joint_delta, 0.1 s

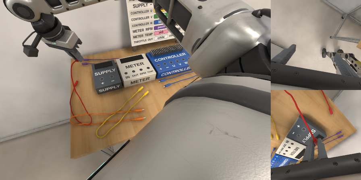R joints 104 21 -106 83 90 -89 -58, 521 -128 190, 14 -25 -96, 88 47 0, 11. L joints -25 66 52 127 84 -111 11, 294 429 217, 20 -3 -98, -15 -99 0, 110. Torso joints 476. Base. Head -43 54. Camera 93 -49 478, 43 -39 -81, -68 -73 0

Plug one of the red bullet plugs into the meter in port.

R496537522498537493542489 B500500500
